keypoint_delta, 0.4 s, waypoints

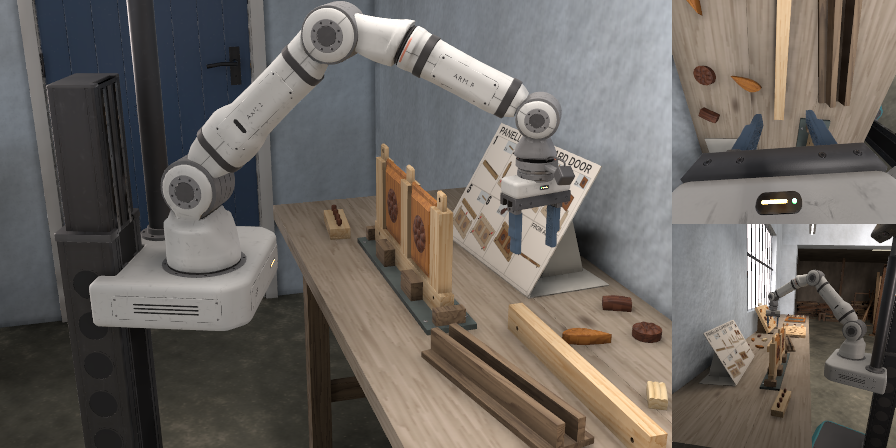R 330 536 1409, 1 100 0, -92 1 -38, 62. Base. Camera 739, -1 33 94, 100 2 0

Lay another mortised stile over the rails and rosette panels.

R541602386501502489493500513 B500500500
